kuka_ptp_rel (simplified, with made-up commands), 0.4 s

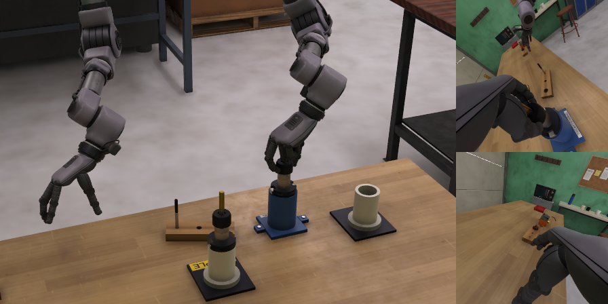R joints 10 -11 76 133 52 -97, 561 -152 124, 36 9 -93, 49 -86 10, 96, tips 15 -12 123, 26 105 124, 5 106 125, -16 106 122, -40 102 103. L joints -7 31 104 60 -73 -57, 394 335 182, 0 1 -100, -50 87 1, 34, tips 15 -22 124, 23 -72 125, 5 -72 125, -12 -43 56, -28 -40 51. Torso joints 743. Camera 2002 294 1112, -87 -5 -49, -6 100 0

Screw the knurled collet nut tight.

R: PTP_REL {A1 -0.02, A2 -0.05, A3 -0.03, A4 -0.06, A5 -0.02, A6 0.04}
L: PTP_REL {A1 10.95, A2 -4.03, A3 -10.66, A4 1.71, A5 -21.78, A6 -27.55}
L: GRIP(19.3)
L: SET_thumb({thumb_x 0.0, thumb_y -1.9, thumb_z 0.0})
